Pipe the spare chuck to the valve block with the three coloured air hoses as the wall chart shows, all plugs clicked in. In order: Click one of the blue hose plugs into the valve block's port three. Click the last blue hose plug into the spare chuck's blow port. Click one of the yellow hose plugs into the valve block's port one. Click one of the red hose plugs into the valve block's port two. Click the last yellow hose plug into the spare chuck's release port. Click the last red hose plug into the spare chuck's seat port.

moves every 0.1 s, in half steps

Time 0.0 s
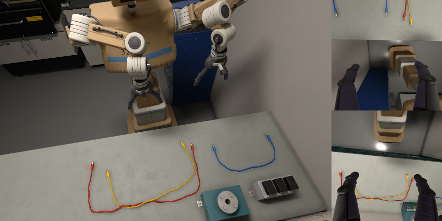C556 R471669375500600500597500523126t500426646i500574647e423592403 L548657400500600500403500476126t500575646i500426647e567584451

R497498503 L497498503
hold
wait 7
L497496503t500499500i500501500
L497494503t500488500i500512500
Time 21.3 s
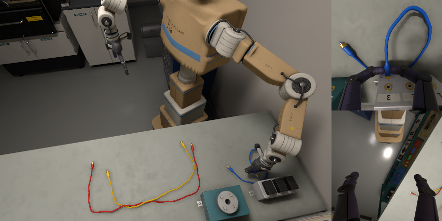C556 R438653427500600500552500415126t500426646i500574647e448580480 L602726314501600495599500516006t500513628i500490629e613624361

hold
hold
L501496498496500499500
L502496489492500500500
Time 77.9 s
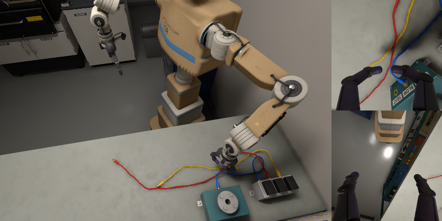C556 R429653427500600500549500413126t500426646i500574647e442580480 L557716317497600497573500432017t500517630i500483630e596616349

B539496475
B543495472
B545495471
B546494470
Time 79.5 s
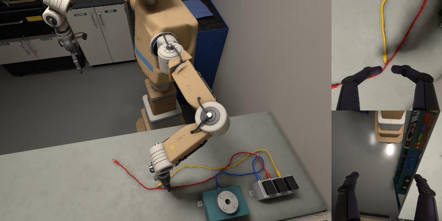C556 R385653432500600500532500405126t500426646i500574647e406580481 L490716301496600497560500420017t500517630i500483630e532616324

hold
hold
hold
L501514504t500503500i500497501
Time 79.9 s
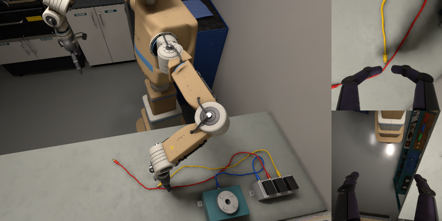C556 R385653432500600500532500405126t500426646i500574647e406580481 L490717301496600497560500420017t500517630i500483630e533616324

L499534506500502500500
L500552508498504500500i500498500
L502562508498504500500
L502560508
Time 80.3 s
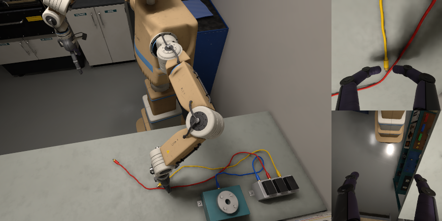C556 R385653432500600500532500405126t500426646i500574647e406580481 L490729301497600497558500418023t500520630i500481631e527617321

L501550506499502502500
L501532504
L503520503
hold
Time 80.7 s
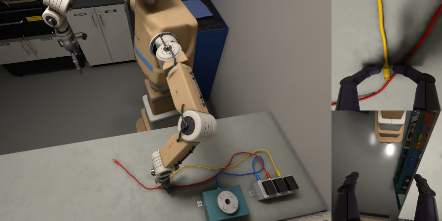C556 R385653432500600500532500405126t500426646i500574647e406580481 L490735302496600497557500418023t500520630i500481630e521619320

L501500504
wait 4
Lt500499500
hold
Lt500499501
hold
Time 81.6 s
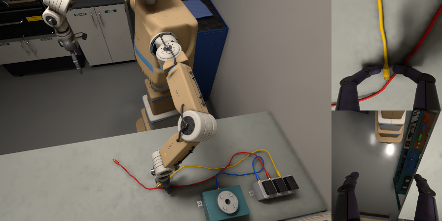C556 R385653432500600500532500405126t500426646i500574647e406580481 L490735302496600496557499418022t500520630i500481630e521619320

hold
hold
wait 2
L501500504t500495500i500505500
hold
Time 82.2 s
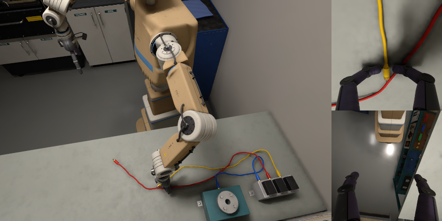C556 R385653432500600500532500405126t500426646i500574647e406580481 L490735301496600496557499418021t500519630i500482630e521619320

Lt500501500i500505500
Lt500502500i500505500
Li500505500
L501500504i500505500
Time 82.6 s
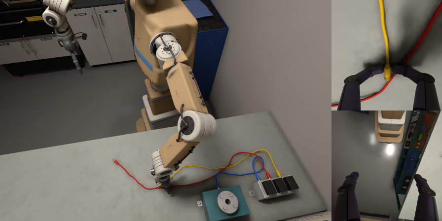C556 R385653432500600500532500405126t500426646i500574647e406580481 L489735302496600496557499418014t500519629i500488631e521619319

Lt500499501i500501500
Lt500494499i500507496
Lt500489496i500514491
Lt500484492i500521485
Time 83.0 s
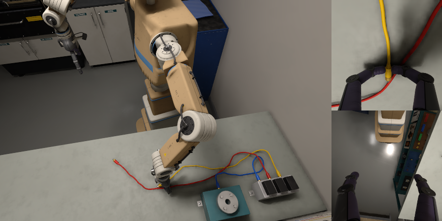C556 R385653432500600500532500405126t500426646i500574647e406580481 L490736302496600496557499418008t500516629i500491629e521619319

Lt500485492i500521485
hold
Lt500485492i500521486
hold
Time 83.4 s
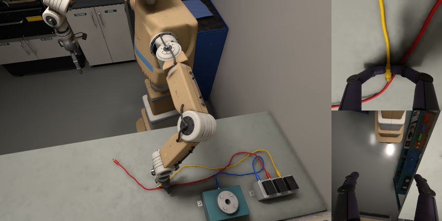C556 R385653432500600500532500405126t500426646i500574647e406580481 L490736302496600496557499418007t500515628i500492629e521619319

L508498508
L516496515
L528496522502500500500
L535494527
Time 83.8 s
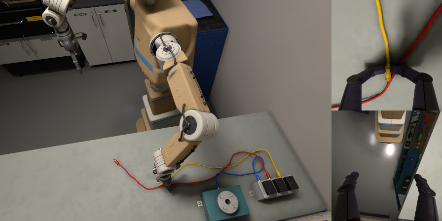C556 R385653432500600500532500405126t500426646i500574647e406580481 L492735304496600496557500418006t500514629i500491630e523619320

L530488522
L517482512
L505470505
L500458502e522484505
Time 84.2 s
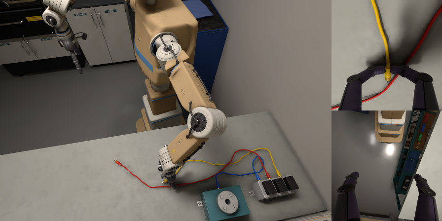C556 R385653432500600500532500405126t500426646i500574647e406580481 L496732306496600497557500418006t500514629i500491630e529617322

L500454502
L503460503
L500472502
hold
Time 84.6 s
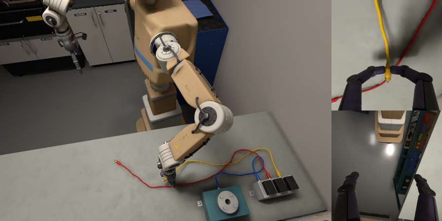C556 R385653432500600500532500405126t500426646i500574647e406580481 L496725306496600497557500418006t500514629i500491630e533614324

hold
hold
hold
L501496504
